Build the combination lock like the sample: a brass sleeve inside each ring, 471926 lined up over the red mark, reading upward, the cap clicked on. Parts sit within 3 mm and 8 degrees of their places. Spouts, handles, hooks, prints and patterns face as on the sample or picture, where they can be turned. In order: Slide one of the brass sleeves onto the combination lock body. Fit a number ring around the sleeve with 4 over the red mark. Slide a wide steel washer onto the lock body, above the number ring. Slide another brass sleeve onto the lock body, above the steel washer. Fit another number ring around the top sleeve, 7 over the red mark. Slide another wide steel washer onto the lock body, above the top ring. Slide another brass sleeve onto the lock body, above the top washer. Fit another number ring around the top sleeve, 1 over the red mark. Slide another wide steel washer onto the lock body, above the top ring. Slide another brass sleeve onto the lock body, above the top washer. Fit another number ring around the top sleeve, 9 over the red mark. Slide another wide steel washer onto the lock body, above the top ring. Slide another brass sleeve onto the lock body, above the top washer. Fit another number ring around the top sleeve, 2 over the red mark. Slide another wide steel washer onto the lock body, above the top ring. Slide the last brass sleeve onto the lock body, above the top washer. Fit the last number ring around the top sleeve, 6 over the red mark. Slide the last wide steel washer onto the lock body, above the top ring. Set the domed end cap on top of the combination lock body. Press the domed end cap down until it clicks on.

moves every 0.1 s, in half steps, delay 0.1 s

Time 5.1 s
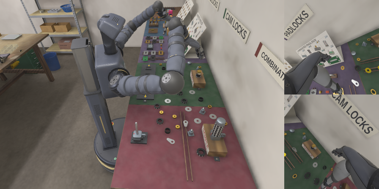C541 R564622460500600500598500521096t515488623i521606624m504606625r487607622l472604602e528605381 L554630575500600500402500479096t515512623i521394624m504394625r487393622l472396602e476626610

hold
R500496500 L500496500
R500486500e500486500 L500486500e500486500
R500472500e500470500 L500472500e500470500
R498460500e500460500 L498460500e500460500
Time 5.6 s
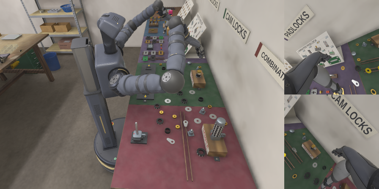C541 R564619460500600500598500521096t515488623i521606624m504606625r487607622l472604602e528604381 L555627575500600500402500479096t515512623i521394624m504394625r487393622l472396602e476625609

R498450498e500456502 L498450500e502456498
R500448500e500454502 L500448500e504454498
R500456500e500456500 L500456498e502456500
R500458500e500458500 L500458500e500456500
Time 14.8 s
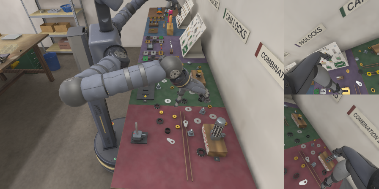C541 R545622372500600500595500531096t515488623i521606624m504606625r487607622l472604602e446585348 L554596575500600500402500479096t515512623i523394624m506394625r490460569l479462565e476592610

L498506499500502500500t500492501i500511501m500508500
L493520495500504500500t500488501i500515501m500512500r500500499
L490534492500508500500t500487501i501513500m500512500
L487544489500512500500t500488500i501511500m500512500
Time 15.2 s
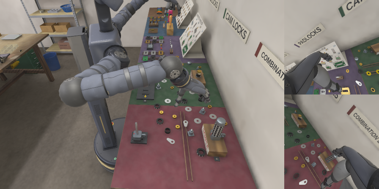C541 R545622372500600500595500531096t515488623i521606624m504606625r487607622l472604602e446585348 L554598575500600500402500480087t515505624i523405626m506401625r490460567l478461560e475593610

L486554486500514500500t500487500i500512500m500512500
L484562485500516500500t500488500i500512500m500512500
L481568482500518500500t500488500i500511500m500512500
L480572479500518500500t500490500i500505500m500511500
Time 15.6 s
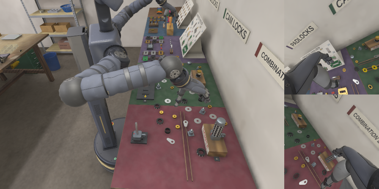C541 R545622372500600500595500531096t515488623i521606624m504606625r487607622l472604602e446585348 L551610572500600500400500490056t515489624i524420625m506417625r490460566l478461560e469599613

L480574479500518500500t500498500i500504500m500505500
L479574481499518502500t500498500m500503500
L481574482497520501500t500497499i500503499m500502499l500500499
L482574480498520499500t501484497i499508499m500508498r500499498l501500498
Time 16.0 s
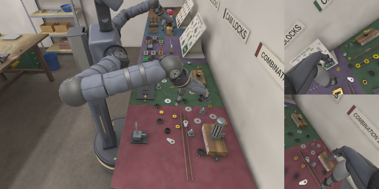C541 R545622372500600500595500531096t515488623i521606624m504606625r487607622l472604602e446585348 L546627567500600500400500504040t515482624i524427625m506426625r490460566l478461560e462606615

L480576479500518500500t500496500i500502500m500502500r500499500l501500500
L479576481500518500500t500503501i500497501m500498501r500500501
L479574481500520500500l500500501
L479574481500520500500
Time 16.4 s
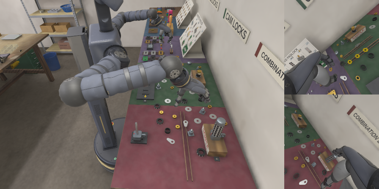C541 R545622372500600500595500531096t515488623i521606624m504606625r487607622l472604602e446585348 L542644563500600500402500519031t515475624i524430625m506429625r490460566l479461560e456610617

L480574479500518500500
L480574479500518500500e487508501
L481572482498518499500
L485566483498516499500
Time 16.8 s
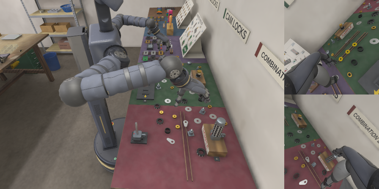C541 R545622372500600500595500531096t515488623i521606624m504606625r487607622l472604602e446585348 L537660559500600500406500534037t515479624i524427626m506427625r490460566l479461560e452614617

L486558486500514500500
L489550489500512500500
L490540492500508500500
L493532495500506500500
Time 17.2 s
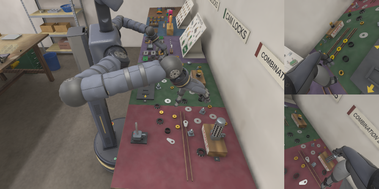C541 R545622372500600500595500531096t515488623i521606624m504606625r487607622l472604602e446585348 L534674555500600500410500544037t515479624i524427626m506427625r490460566l479461560e451617617

L497522497
L499514497
hold
L500502500
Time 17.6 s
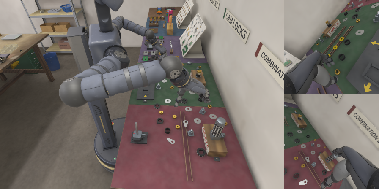C541 R545622372500600500595500531096t515488623i521606624m504606625r487607622l472604602e446585348 L533679555500600500411500546037t515479624i524427626m506427625r490460566l479461560e451618616

hold
hold
hold
L500512500t500496499i500503499m500502499
L502526501t501485497i499508498m500506498r500500498l500500498
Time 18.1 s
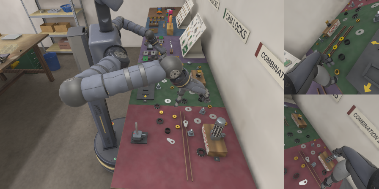C541 R545622372500600500595500531096t515488623i521606624m504606625r487607622l472604602e446585348 L533679555500600500411500546037t515479624i524427626m506427625r490460566l479461560e451618616

L502530501t500495499i500503499m500502499r500500499l500500499
L500528500t501486497i499507499m500507499r500500498l500500498
L499520502t499507501i501497501m500499501r500500501l500500501
L499512502t499507502
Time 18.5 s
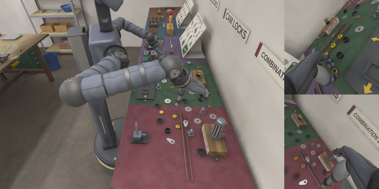C541 R545622372500600500595500531096t515488623i521606624m504606625r487607622l472604602e446585348 L534685555500600500411500546021t516469623i523433624m506432624r490460565l479461559e452620616

L500506500t499511502i501496501
Lt500504501
hold
hold
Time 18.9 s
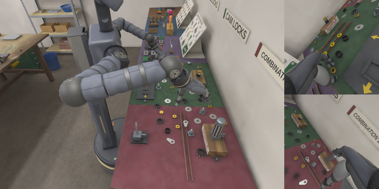C541 R545622372500600500595500531096t515488623i521606624m504606625r487607622l472604602e446585348 L534687555500600500411500546031t515476624i524430625m506430625r490460566l478461560e452621616

Lt500491500i500508500m500507500
Lt500489500i500512500m500511500
Lt500496499i500501500m501500500
Lt501492498i499502499m500502499r500500499l501500499
Lt501489497i499503498m500504498r500500497l501500497
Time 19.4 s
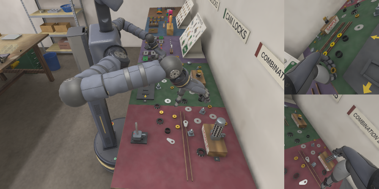C541 R545622372500600500595500531096t515488623i521606624m504606625r487607622l472604602e446585348 L534687555500600500411500546017t515470625i524438626m506437625r490460566l478461560e452621616

Lt501489497i499505498
Lt500495498i500503499m500503499r500500497l501500497
Lt500495499r500500497l501499497
Lr500500497
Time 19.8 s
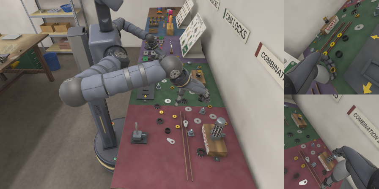C541 R545622372500600500595500531096t515488623i521606624m504606625r487607622l472604602e446585348 L534687555500600500411500546015t515467623i524438625m506437625r490460563l479461557e452621616

Lr500500497l500500498
Li499502500r500499497l500500498
L500496500
L500490500
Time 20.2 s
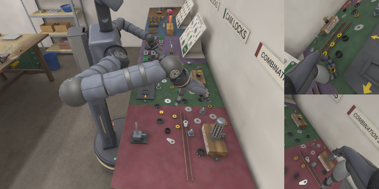C541 R545622372500600500595500531096t515488623i521606624m504606625r487607622l472604602e446585348 L534687555500600500411500546015t515467624i524438625m506437625r490460559l479460553e452621616

L501480498t500494498i500503499m500504499r499499499l500499499
L501466496
L502456484
L504450463r500499499l500499499
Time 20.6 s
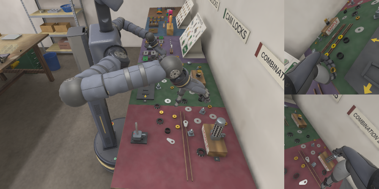C541 R545622372500600500595500531096t515488623i521606624m504606625r487607622l472604602e446585348 L534682554500600500411500546015t515467624i524438625m506437625r490459557l479459552e452620616

L508448439
L511456421e570508484
L514464409e586510477
L513468404
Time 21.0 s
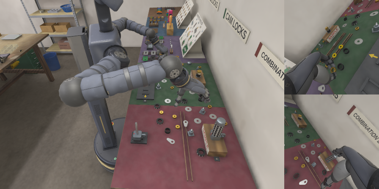C541 R545622372500600500595500531096t515488623i521606624m504606625r487607622l472604602e446585348 L535672542500600500411500546015t515467624i524438625m506437625r490458557l478458551e461620614

L513470404
L512470406
L512470406
L511470404e596502434
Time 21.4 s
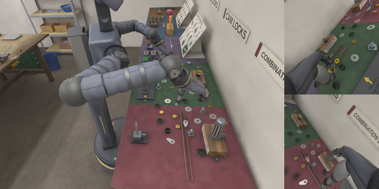C541 R545622372500600500595500531096t515488623i521606624m504606625r487607622l472604602e446585348 L538665521500600500411500546015t515467624i524438625m506437625r490458557l478458551e483624605

L511470404e593492426
L512470406
L512470406
L513470404
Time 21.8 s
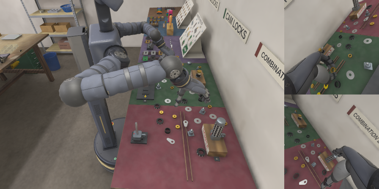C541 R545622372500600500595500531096t515488623i521606624m504606625r487607622l472604602e446585348 L541658499500600500411500546015t515467624i524438625m506437625r490458557l478458551e503623589

L513470404
L511470406
L511470406e546472408
L512470406
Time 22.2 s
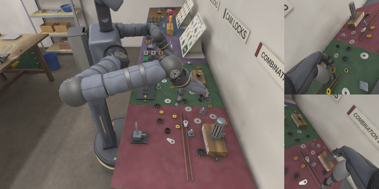C541 R545622372500600500595500531096t515488623i521606624m504606625r487607622l472604602e446585348 L544652478500600500411500546015t515467624i524438625m506437625r490458557l478458551e517620569

L511470410
L510472418
L509478433e514472430
L507484449e509458454
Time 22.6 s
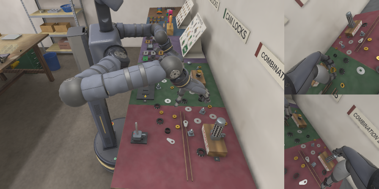C541 R545622372500600500595500531096t515488623i521606624m504606625r487607622l472604602e446585348 L546645458500600500411499546015t515467624i524438625m506437625r490458557l478458551e524614549

L504488467e505458470
L503492482e502474484
L501496492e500484494
hold
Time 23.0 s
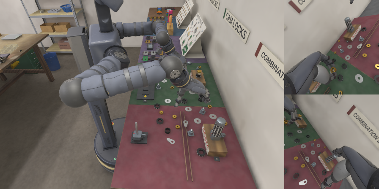C541 R545622372500600500595500531096t515488623i521606624m504606625r487607622l472604602e446585348 L548643449500600500411500546015t515467624i524438625m506437625r490458557l478458551e526607541

hold
hold
hold
B500500498
B500500490
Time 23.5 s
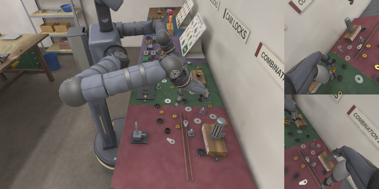C541 R545622372500600500595500531096t515488623i521606624m504606625r487607622l472604602e446585348 L548642449500600500411500546015t515467624i524438625m506437625r490458557l478458551e526606541

B500500479
L499500497 B500500468
R497500497 B500500459
R497500497500502500500 B500500450
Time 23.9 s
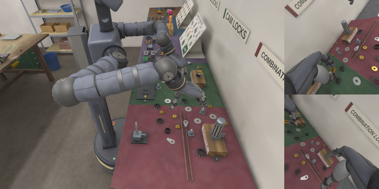C541 R539622366500600500597500526096t515488623i521606624m504606625r487607622l472604602e438585348 L546643443500600500414500551015t515467624i524438625m506437625r490458557l478458551e529606536

L498500499 B500500443
B500500436
B500500430
R498500500 L498498498 B500500426
